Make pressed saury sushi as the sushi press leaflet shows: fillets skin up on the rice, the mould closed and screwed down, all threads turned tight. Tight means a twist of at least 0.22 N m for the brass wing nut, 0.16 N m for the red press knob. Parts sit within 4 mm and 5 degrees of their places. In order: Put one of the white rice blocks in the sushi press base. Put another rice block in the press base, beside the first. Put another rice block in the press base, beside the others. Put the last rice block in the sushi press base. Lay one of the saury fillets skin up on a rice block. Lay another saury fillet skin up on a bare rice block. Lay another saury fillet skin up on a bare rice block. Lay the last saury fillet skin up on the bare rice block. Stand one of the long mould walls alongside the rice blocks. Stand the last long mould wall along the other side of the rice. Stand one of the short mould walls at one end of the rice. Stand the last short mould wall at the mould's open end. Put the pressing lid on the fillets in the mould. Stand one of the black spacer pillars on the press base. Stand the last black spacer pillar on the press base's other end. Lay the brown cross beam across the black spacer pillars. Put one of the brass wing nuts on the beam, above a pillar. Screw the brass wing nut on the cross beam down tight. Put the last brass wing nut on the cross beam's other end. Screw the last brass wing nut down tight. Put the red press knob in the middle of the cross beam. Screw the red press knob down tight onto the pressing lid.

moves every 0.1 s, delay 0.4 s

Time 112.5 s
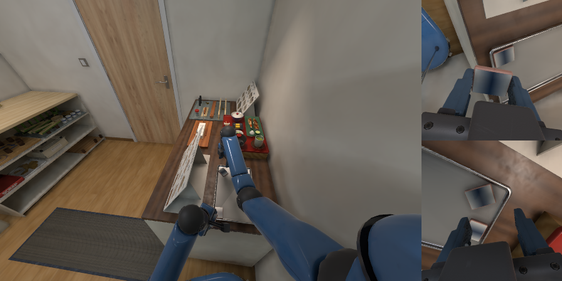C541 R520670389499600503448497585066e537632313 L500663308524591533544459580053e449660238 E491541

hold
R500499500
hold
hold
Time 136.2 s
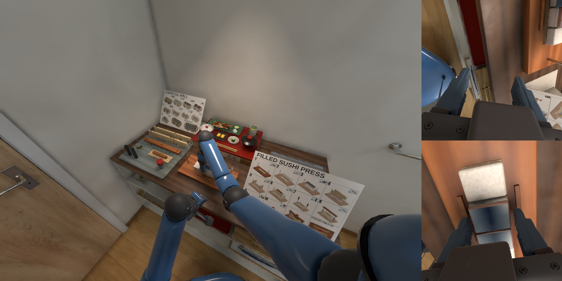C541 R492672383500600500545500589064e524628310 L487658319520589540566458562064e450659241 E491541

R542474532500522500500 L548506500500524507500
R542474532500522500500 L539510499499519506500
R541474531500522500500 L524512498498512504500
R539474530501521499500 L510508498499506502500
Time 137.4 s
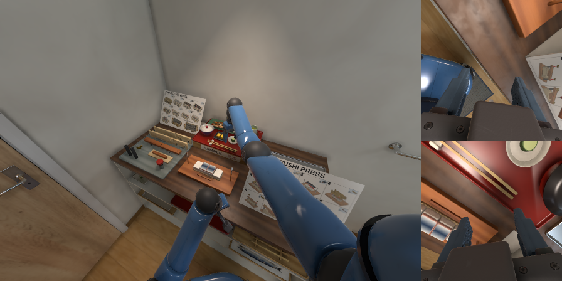C541 R530644414500600498592500538064e540591334 L510664319522593529590469531064e459657249 E491541

hold
B499499500
B496495499
B492490497
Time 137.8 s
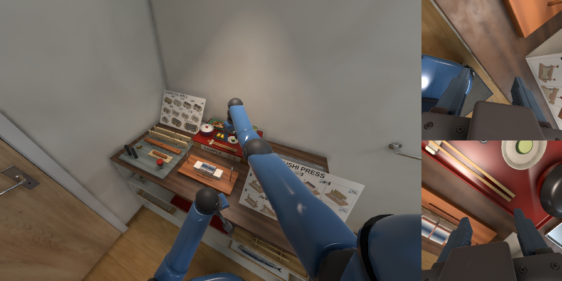C541 R531645415500600499593500537064e541590335 L510664319522593529590469531064e459657249 E491541

B488484496
B484478494
B479473492
B475469491
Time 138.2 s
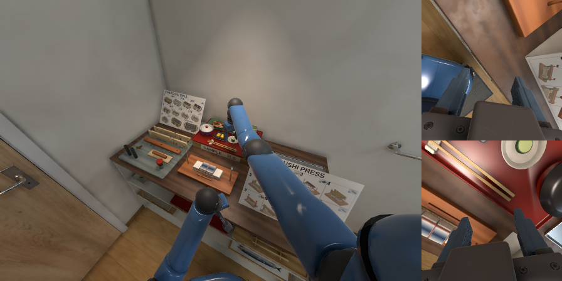C541 R531645415500600499593500538064e541590334 L510664319522593529590469531064e460657248 E491541

B473466492
B472464491
B471462491
B469460490
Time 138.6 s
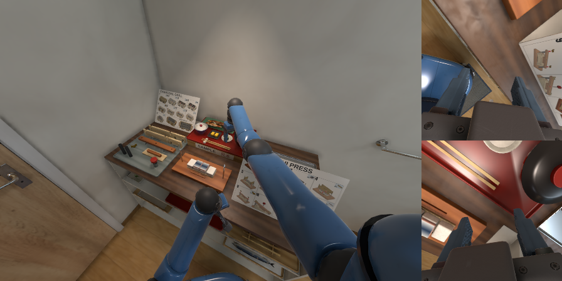C541 R531645415501600499593500538064e543590335 L511664319523593529590468531064e461657249 E491541

B468459490
B467459490
B468460490
B468460489
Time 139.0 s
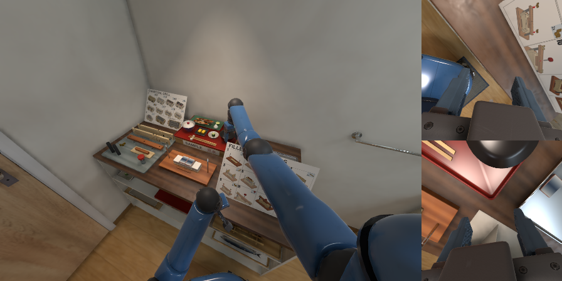C541 R531645415500600499593500538064e541590335 L510664320522593529590469531064e460657250 E491541

B470461489
B472464491
B474467492
B477471493
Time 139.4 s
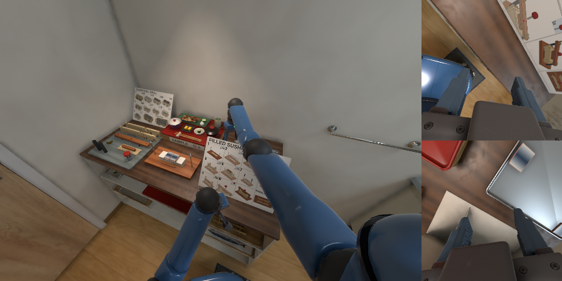C541 R531645415500600499593500538064e541590335 L510664320522593530590469531064e460657250 E491541

B481475493
B485480494
B487484496
B491489498
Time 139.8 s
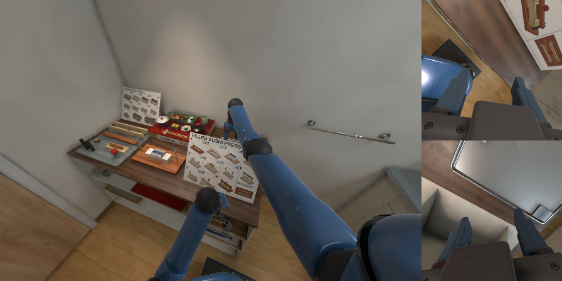C541 R531645415500600499593500538064e541590335 L510664320522593529590469531064e459657250 E491541

B496495499
hold
R495501500
hold
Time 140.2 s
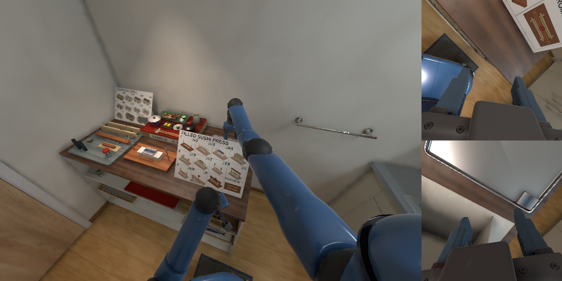C541 R530645416500600500593500538064e539590336 L509664321522593530590469531064e458657251 E491541

hold
hold
hold
hold
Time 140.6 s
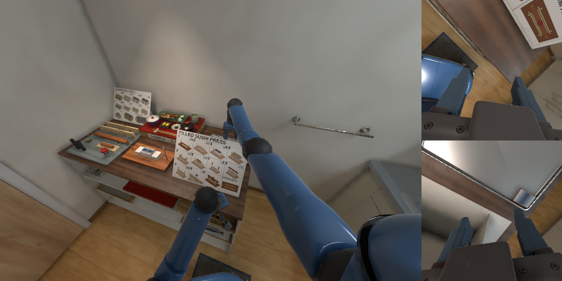C541 R530645416500600499593500538064e539589336 L509664321522593529590469531064e458657251 E491541

hold
hold
hold
B500499501
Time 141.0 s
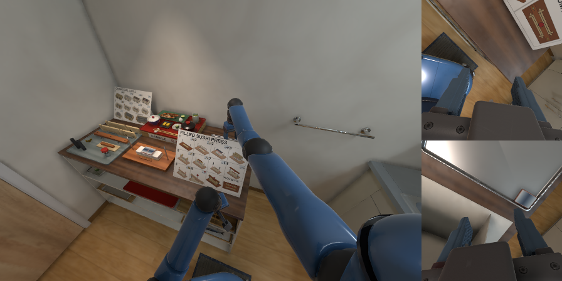C541 R530645416500600500593500538064e540590336 L510664320522593530590469531064e459657251 E491541

B499497503
B499493505
B499489508
B498486511
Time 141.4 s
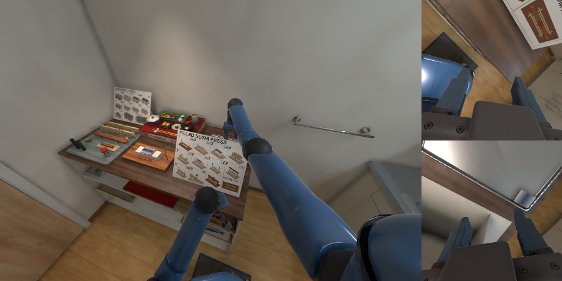C541 R530645416500600499593500538064e540589336 L509664320522593529590469531064e458657250 E491541

B498483514
B498480516
B498477519
B497475522
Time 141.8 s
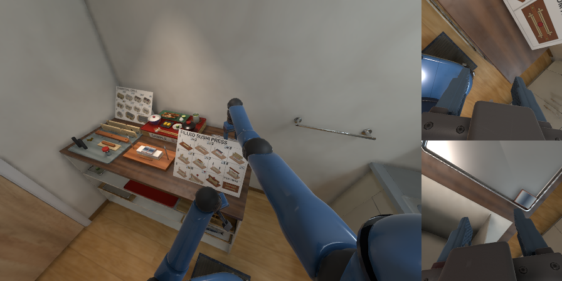C541 R531644416500600500593500538064e541590336 L510664321522593530590468531064e460657251 E491541

B496472524
B496469526
B496466528
B496463530
